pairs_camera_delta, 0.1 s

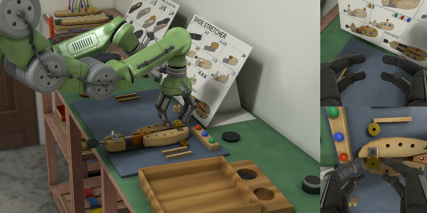R 47 39 1671, -2 90 43, -92 15 -35, 36, tips 19 -26 147, 18 26 147, -18 26 147, -18 -25 146. L -16 -108 1818, 43 47 77, 75 29 -60, 28, tips 18 22 130, 18 -21 130, -18 -22 131, -18 22 131. Base. Camera 816, 2 -90 -43

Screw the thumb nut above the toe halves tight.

R: position x=-7 y=+2 z=-4 rotation rx=+0.7 ry=-26.2 rz=-12.5 grip=+1 index index_x=+0 index_y=+0 index_z=+0 middle middle_x=+0 middle_y=+0 middle_z=+0 ring ring_x=+0 ring_y=+0 ring_z=+0 | L: position x=+0 y=+0 z=+0 grip=+1 thumb thumb_x=+0 thumb_y=+0 thumb_z=+0 index index_x=+0 index_y=+0 index_z=+0 middle middle_x=+0 middle_y=+0 middle_z=+0 ring ring_x=+0 ring_y=+0 ring_z=+0 | base forward=+0 left=+0 turn_left=+0.0
